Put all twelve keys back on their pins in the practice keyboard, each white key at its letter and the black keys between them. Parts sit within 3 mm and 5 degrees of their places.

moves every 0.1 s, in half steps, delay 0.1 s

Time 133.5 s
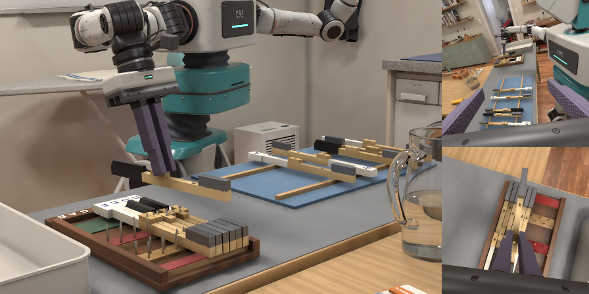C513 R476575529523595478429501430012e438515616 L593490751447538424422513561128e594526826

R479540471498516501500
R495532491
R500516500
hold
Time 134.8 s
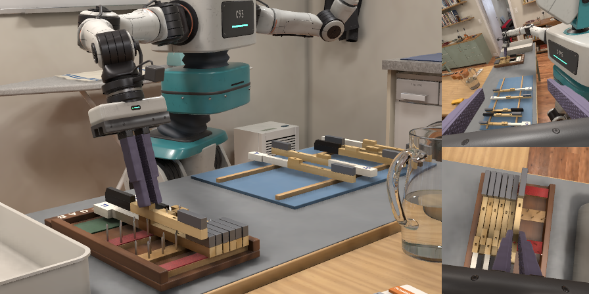C513 R472586526521595476424500435012e440516615 L593490751447538424422513561128e594526826

R502526499
R500526500
R500524500
R500520500
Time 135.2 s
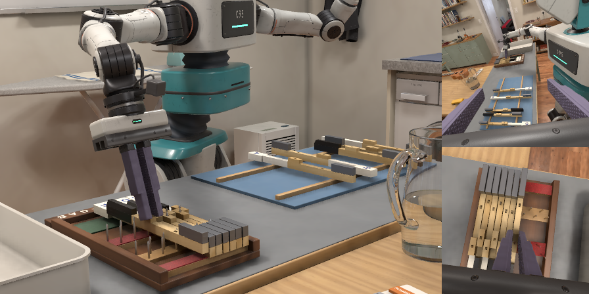C513 R473592526521595476424500435012e441517615 L593490751447538424422513561128e594526826

hold
R500502500
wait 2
R498500501500500500510
R498500501500500500504
hold
R500500500
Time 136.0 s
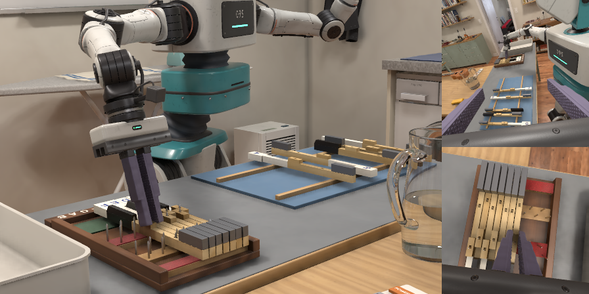C513 R473593526521595476424500435012e441517615 L593490751447538424422513561128e594526826

hold
hold
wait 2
R500486500
R503472503
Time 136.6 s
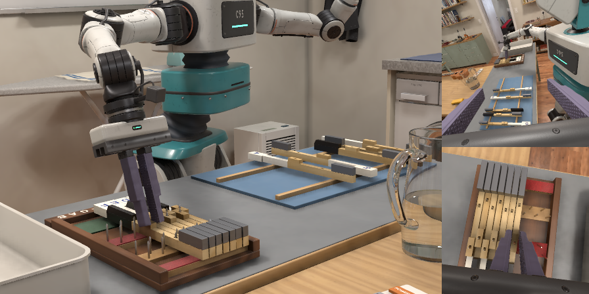C513 R473593526521595476424500435016e441517615 L593490751447538424422513561128e594526826

R511466513
R520466527499500498500
R539474550497500497500
R553484573497500497500
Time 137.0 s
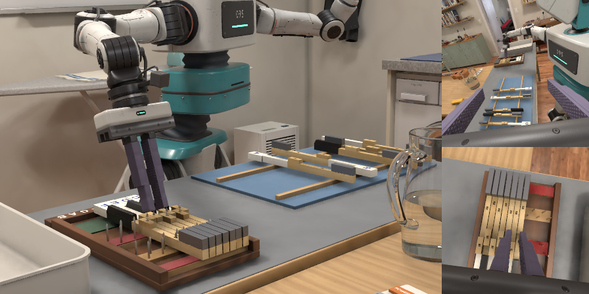C513 R476585531522594475424500435016e433518619 L593490751447538424422513561128e594526826

R563490584496500495500
R566498587496500495500e459516527
R567500589496500495500
R567500589496500495500
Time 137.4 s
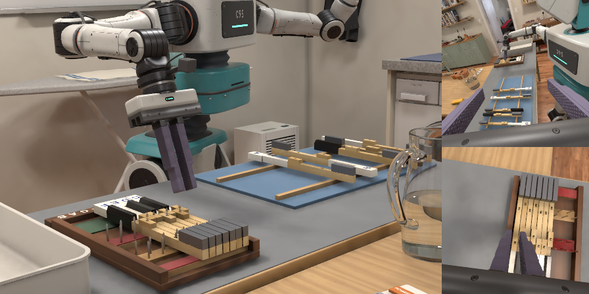C513 R490584548524592471424499435016e423521625 L593490751447538424422513561128e594526826

R567500589496498495500
R567500589498498494500
R566500587498500494500e502502499
R566500587496500495500e505506496
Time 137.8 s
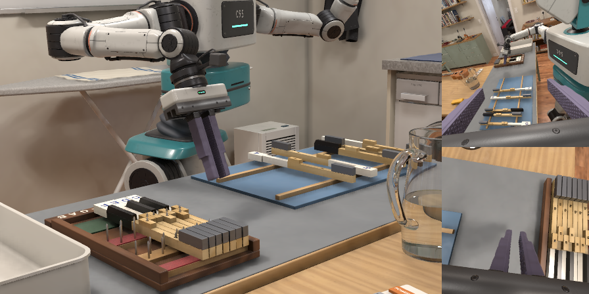C513 R505583567527590467424500435016e421521626 L593490751447538424422513561128e594526826

R566500587494500496500
R566500585495500493500
R566500585495500493500
R564500586496500495500
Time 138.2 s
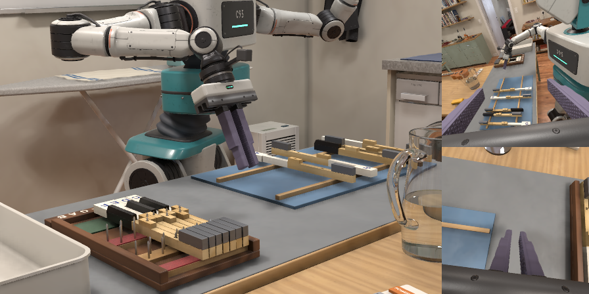C513 R520583586531588463424500436016e426519623 L593490751447538424422513561128e594526826

R566500585496500495500
R566500585494500494500
R566498585494500494500
R564498586495500493500
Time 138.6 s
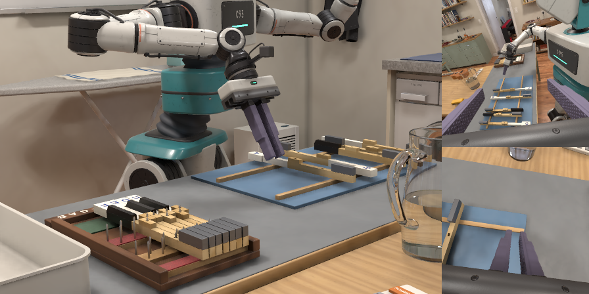C513 R534583605534584459424499436016e441517615 L593490751447538424422513561128e594526826

R566498585495500493500e608482475
R566500585494500496500e624480478
R566498585494500496500e632482490
R564500586495500493500
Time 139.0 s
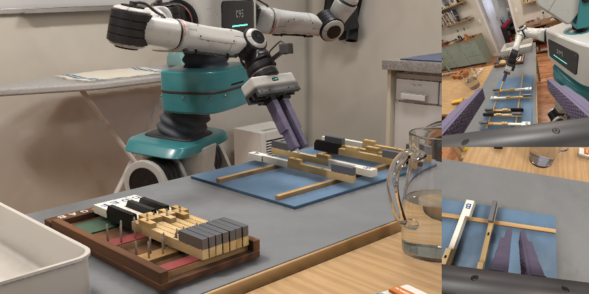C513 R549583623537581455424499436016e468513610 L593490751447538424422513561128e594526826

R564498586494500494500
R565500588494500496500
R566498587496500495500e630500544
R566498587496498495500e618500552
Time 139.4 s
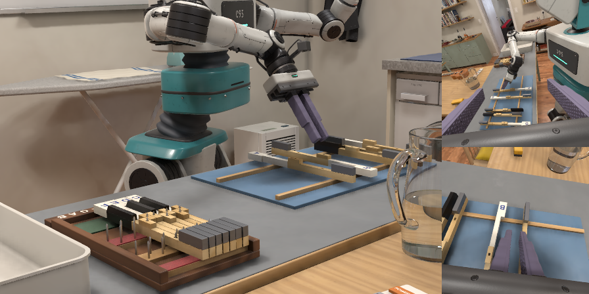C513 R564583642540577451423499436016e498513616 L593490751447538424422513561128e594526826

R566498587494498494500e614504564
R565500588494500496500
R565498588496500495500
R565500588496498495500
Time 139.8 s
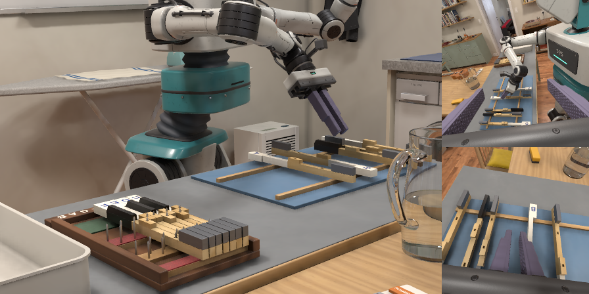C513 R578582661543573447423499436016e522515632 L593490751447538424422513561128e594526826

R566500587496498495500e573494589
R564502586496500495500e567484595
R560508581496500495500e556500593
R552516571496498495500e540514579
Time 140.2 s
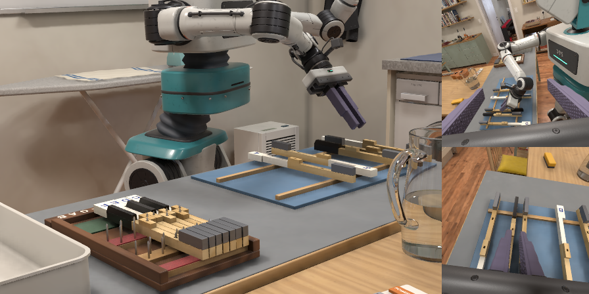C513 R593583679545570445423499436016e537515652 L593490751447538424422513561128e594526826

R535522547
R519522523499498498500
R507512508
hold
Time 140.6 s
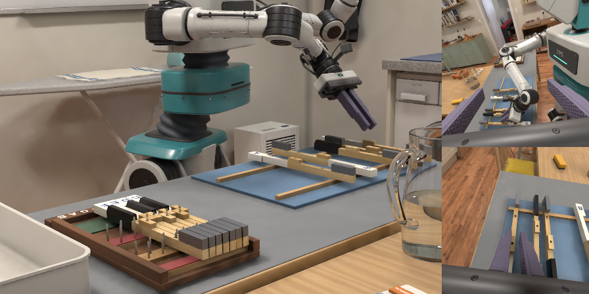C513 R600587688546568444423499436016e540518660 L593490751447538424422513561128e594526826

hold
hold
R499514498500500500512
R499528498
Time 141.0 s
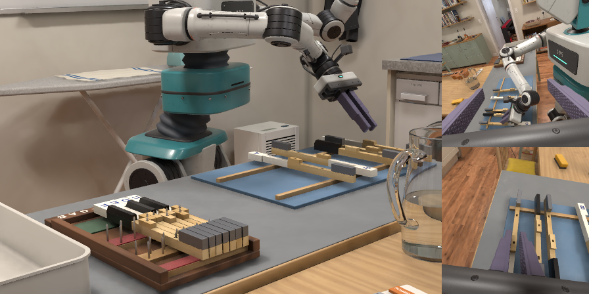C513 R600587688547568444423500436016e540519660 L593490751447538424422513561128e594526826

R498534501
R500530500
R500518500
hold
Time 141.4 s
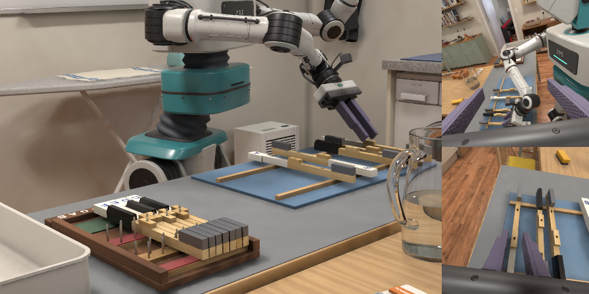C513 R600594688547568444423500436028e541522661 L593490751447538424422513561128e594526826

hold
hold
R500500500500500500472
hold
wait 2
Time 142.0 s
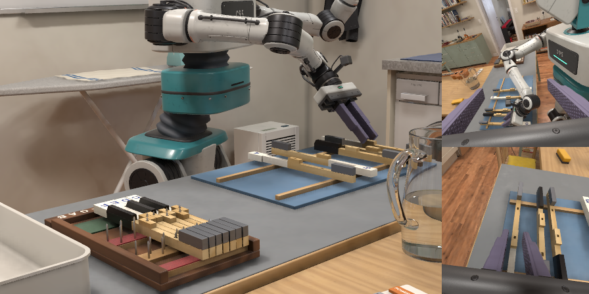C513 R600594688547568444423500436014e541522661 L593490751447538424422513561128e594526826

hold
hold
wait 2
R500486500
R500470500
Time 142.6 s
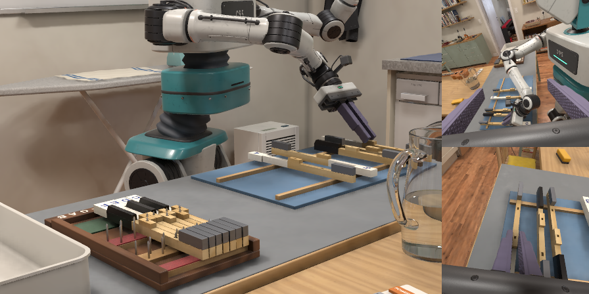C513 R600594688547568444423500436012e540522661 L593490751447538424422513561128e594526826

R499448496
R493434487
R478440461
R462456433
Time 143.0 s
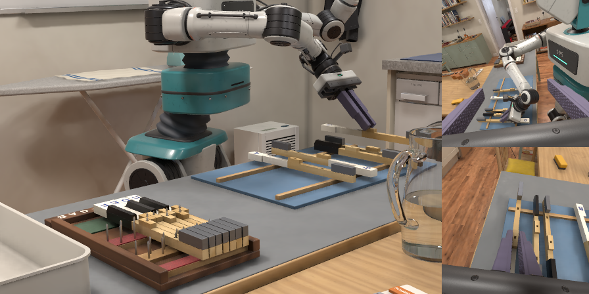C513 R598582686547568444424500435012e538515655 L593490751447538424422513561128e594526826

R451474413
R446488407e442474412
R443496403
R443498403
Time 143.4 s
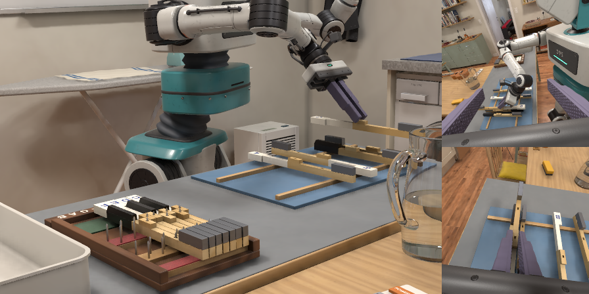C513 R587577667548568445424500435012e525509636 L593490751447538424422513561128e594527826

R441500404
R441502404e410490430
R441500404e398488434
R440500407e388494440
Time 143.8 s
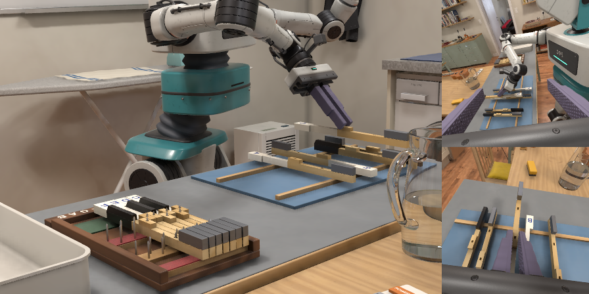C513 R572577644547568444424500435012e504507620 L593490751447538424422513561128e594526826

R438500407e381500450
R437500405e369506459
R435500406e358510469
R436500408e357516484
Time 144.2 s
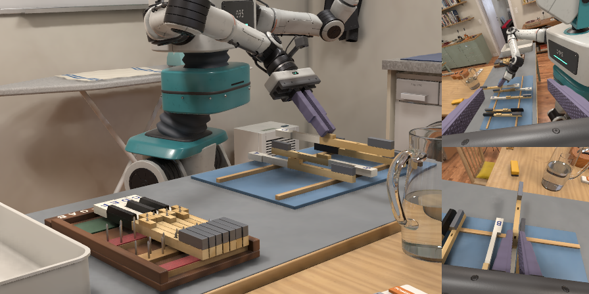C513 R560577626547568444424500435012e475509611 L593490751447538424422513561128e594526826

R434498409
R432500409
R432498409
R430498410
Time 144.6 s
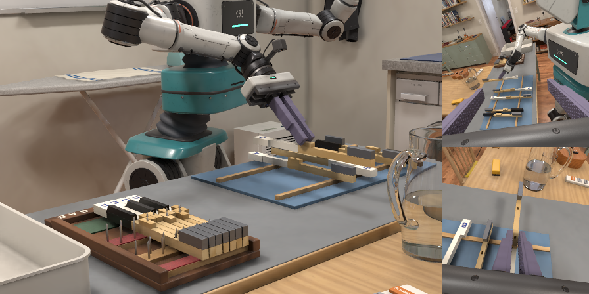C513 R545577606547569445424500435012e443515614 L593490751447538424422513561128e594526826

R429500411
R427500413e397540557
R425500414e415542559
R426500416
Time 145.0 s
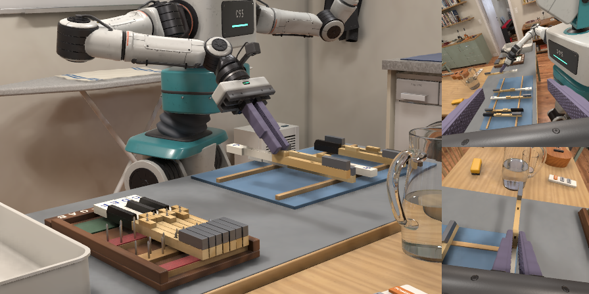C513 R529577587547568445424500435012e420524627 L593490751447538424422513561128e594526826

R423498419
R421500420
R419498420e461508541
R418498423e469502534
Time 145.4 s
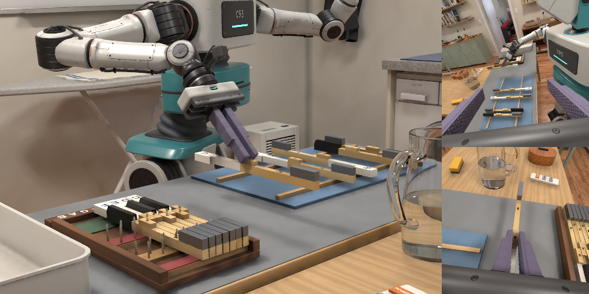C513 R512577569547568444424500436012e410527637 L593490751447538424422513561128e594526826

R417498425e476498528
R415500428e482496521
R415500428e488498515
R415500426e496500506
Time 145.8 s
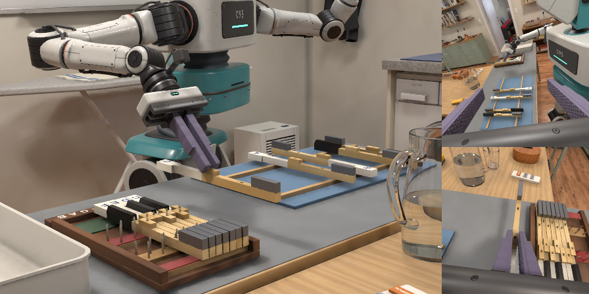C513 R493577553547568444424501436012e406526642 L593490751447538424422513561128e594526826

R415500426e500504500
R415502428e506510494
R421506432e512514487
R431512442e516514484
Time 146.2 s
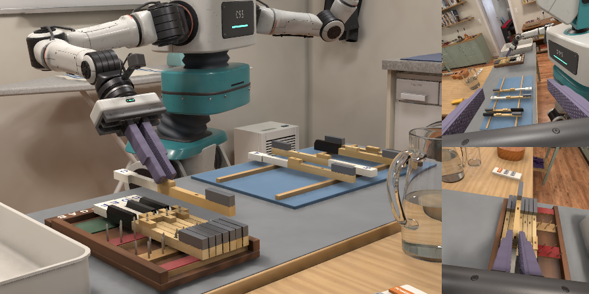C513 R474578538548568444424501436012e407528641 L593490751447538424422513561128e594526826

R452518460
R473520478
R490512491
hold
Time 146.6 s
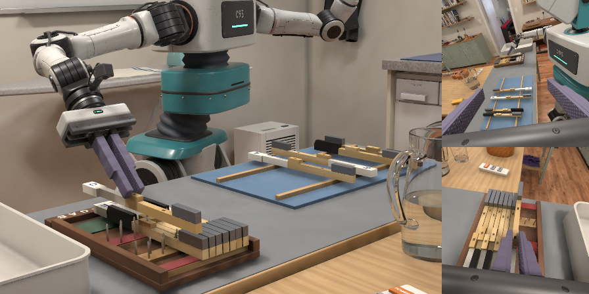C513 R465581530547568444423500436012e409530639 L593490751447538424422513561128e594526826

hold
hold
R500508500
R498516501
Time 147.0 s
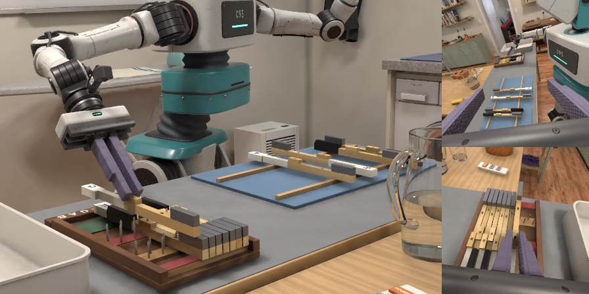C513 R465582530547568444423500436012e409530639 L593490751447538424422513561128e594526826

R498520501
R499524503500498500500
R501528502
R499528498
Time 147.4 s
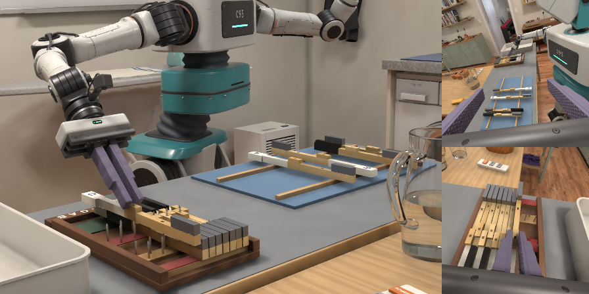C513 R465587530548568445424500435012e410531639 L593490751447538424422513561128e594526826

R499524498
R500520500500502500500
hold
R498504501
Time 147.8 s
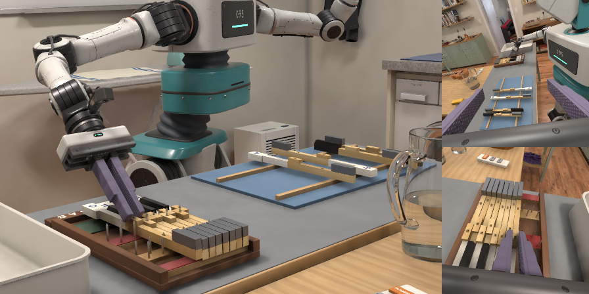C513 R465592530547568444424500435012e410532638 L593490751447538424422513561128e594526826

hold
hold
R500500500500500500510
R500500500500500500504
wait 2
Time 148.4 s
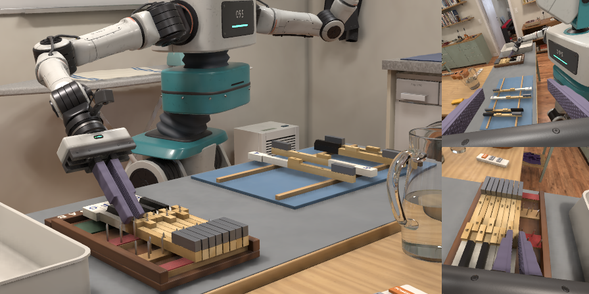C513 R465592530547568444424500435017e410532638 L593490751447538424422513561128e594526826

hold
R500500500
hold
hold
R500486500
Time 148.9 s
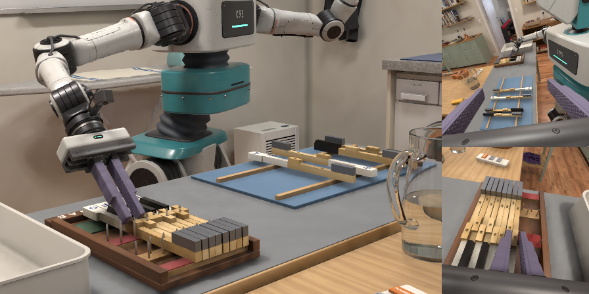C513 R465592530547568444424500435016e410532638 L593490751447538424422513561128e594526826

R503470501500498500500e497498503
R511452513501490502500e495496504
R526442527503480501500e496492501
R549452551503472503500e495492504
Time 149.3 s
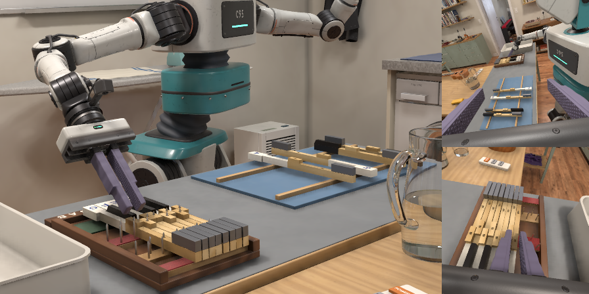C513 R466584532550569447427500431016e409531639 L593490751447538424422513561128e594526826

R569468571503466503500e494496506
R577484581503462503500e497498503
R578496585504458505500e501496497
R578500585504456505500e507498491
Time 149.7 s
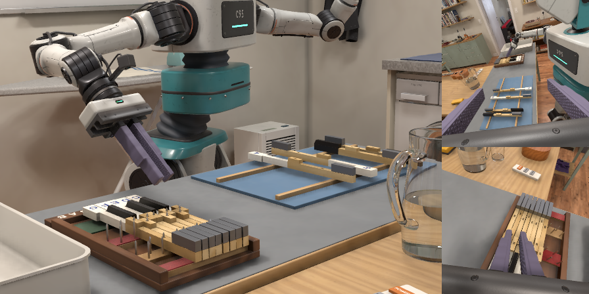C513 R482578547560571463447500415016e409530640 L593490751447538424422513561128e594526826

R579502587504454505500e512496485
R579502587502452506500e519494476
R577502586503450508500e524494472
R575500586502448506500e532492465
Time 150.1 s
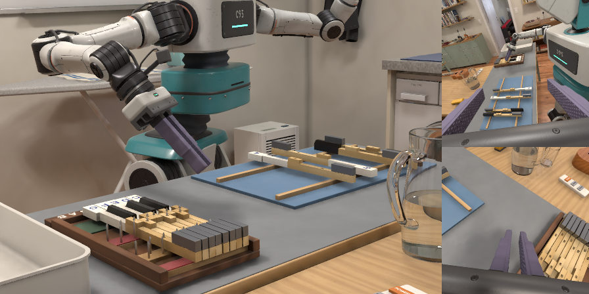C513 R499578566565575487480500402016e412529635 L593490751447538424422513561128e594526826

R573502587500446506500
R572502585500446506500
R570502586501446508500
R570502584499446509500
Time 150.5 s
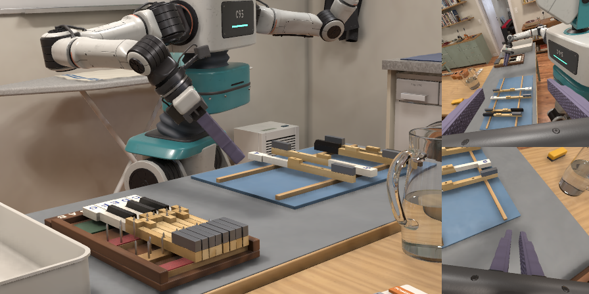C513 R515579585561578513521500402016e421524626 L593490751447538424422513561128e594526826

R570502584496444508500
R567500583496444506500
R567500583496444506500
R566502581496444506500
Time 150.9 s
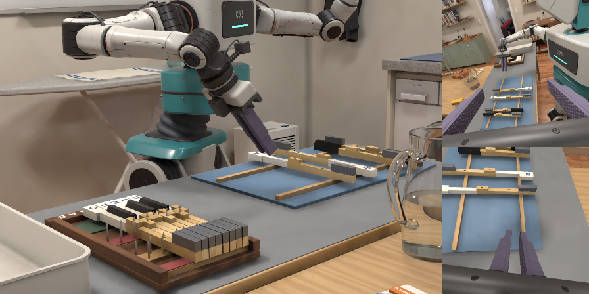C513 R531579603546582534559500420016e438517616 L593490751447538424422513561128e594526826

R566502581496444506500e604462470
R566500579495444504500e608462477
R567498576492444503500e616464487
R566502579492446503500
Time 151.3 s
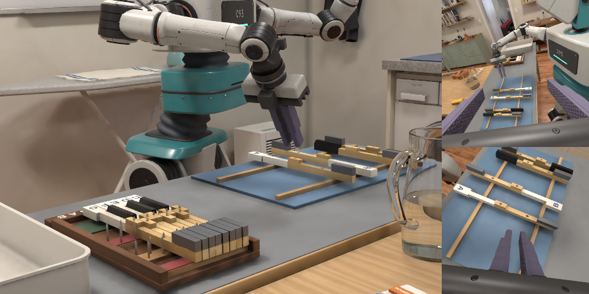C513 R546579620525585546588500452016e462509611 L593490751447538424422513561128e594526826

R567500576492446503500
R566500574494448500500
R569500576494450500500
R569502576494450500500
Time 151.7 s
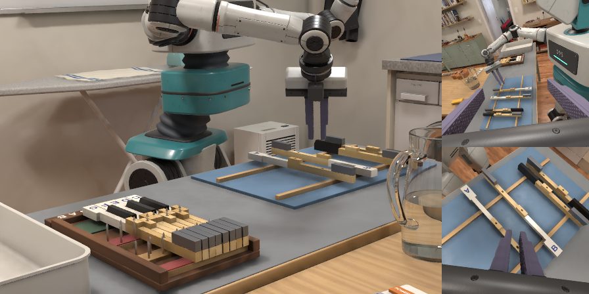C513 R561579637504588547600500491016e488505614 L593490751447538424422513561128e594526826

R569502576493452498500e616492548
R570500573492454496500e609494557
R570500573492456496500e606502567
R572506572495458498500e607510581
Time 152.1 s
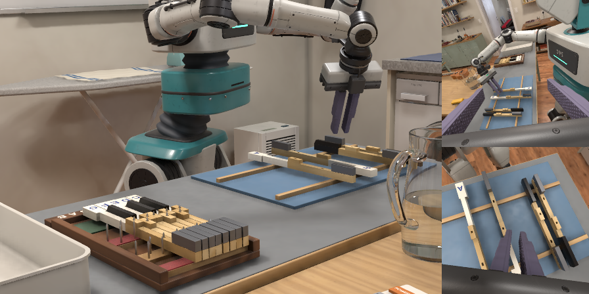C513 R576579653488591541596500528016e514505626 L593490751447538424422513561128e594526826

R572510572495460498500
R565522566494464496500
R555532555496468495500
R535534532497474497500
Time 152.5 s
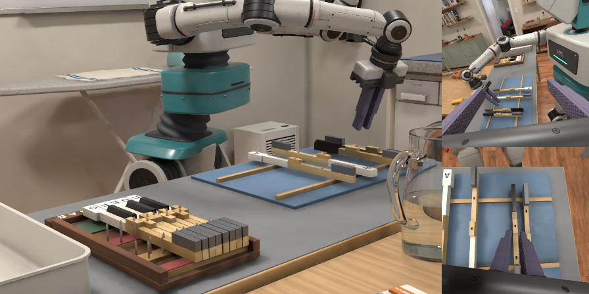C513 R591583668478592533584500555016e533511646 L593490751447538424422513561128e594526826

R515530514497484497500
R505516502499494498500
R502506499
hold
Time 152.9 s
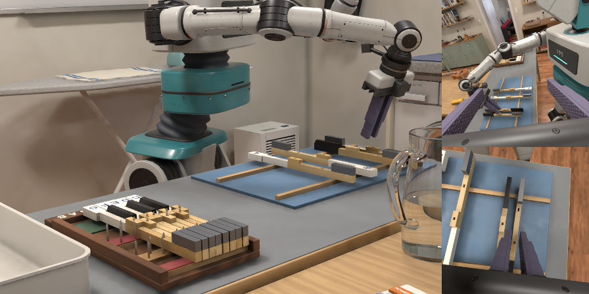C513 R595588671476593529577500563016e537514652 L593490751447538424422513561128e594526826

hold
R499512498499500498510
R502526499
R502534499500498500500
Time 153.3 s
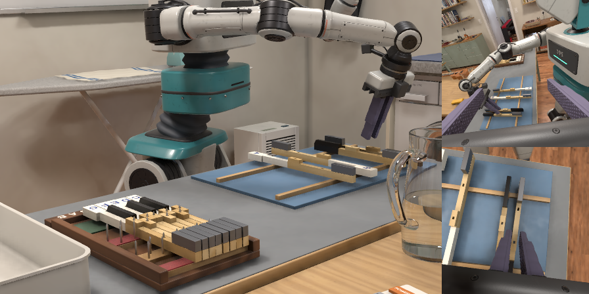C513 R595590671477593529577500563016e536515651 L593490751447538424422513561128e594526826

R501530502
R500518500
hold
hold
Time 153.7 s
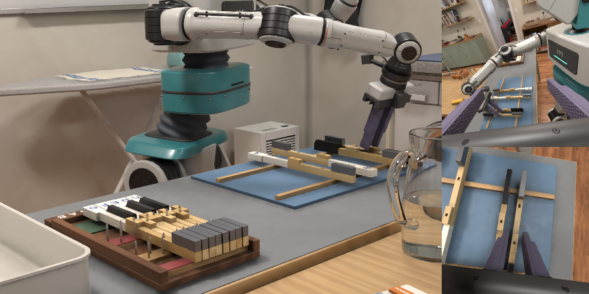C513 R595595671476593529577500564026e537518653 L593490751447538424422513561128e594526826

hold
R500500500500500500474
hold
hold
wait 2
